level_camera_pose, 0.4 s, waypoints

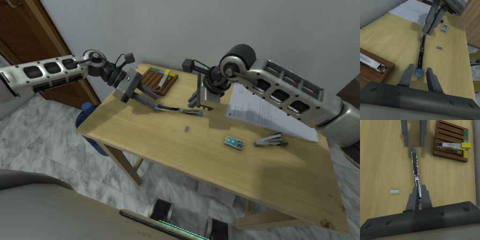R 41 359 351, -40 87 28, 8 -28 96, 8. L -97 377 378, 78 61 -14, -17 -1 -98, 33. Base. Head 18 52. Camera 421, 0 79 61, 100 0 0
R510590338460587528508472596008 L476594345578561486483499402033 B500500500 E500500

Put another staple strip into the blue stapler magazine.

R510594338461587531505468595006 L476594345578562486483500401033
